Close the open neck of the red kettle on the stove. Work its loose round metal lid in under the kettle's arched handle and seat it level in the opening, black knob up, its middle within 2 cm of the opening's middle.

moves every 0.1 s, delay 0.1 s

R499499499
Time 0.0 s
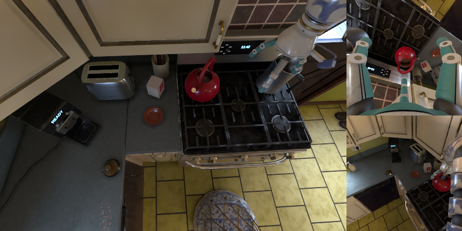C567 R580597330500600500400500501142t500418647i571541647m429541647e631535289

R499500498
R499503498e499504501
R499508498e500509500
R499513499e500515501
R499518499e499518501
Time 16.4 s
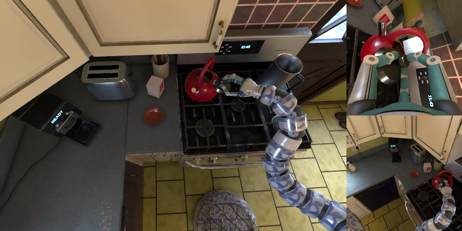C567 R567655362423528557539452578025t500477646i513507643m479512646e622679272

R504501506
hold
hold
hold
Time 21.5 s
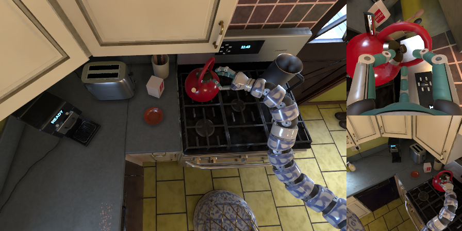C567 R563657370422526556539451578048t500468646i527516647m472516646e628679278

R514495489
R507496493
hold
R500500497
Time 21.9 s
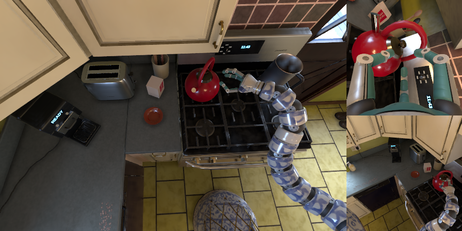C567 R568655367422527556539451578050t500467646i529516647m471516646e628679277

hold
hold
hold
hold
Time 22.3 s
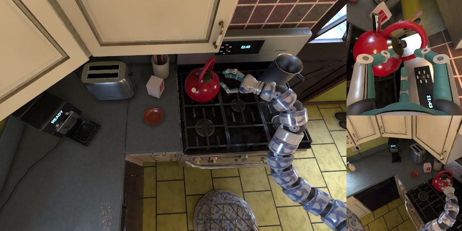C567 R568655367422527556539451578050t500467646i529516647m471516646e628679276

hold
hold
hold
hold
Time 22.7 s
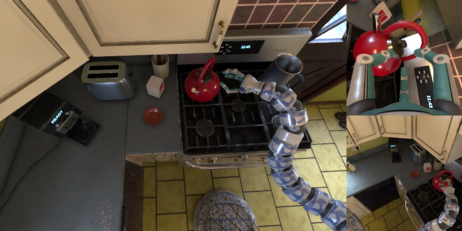C567 R568655367422527556539451578050t500467646i529516647m471516646e628679276

done
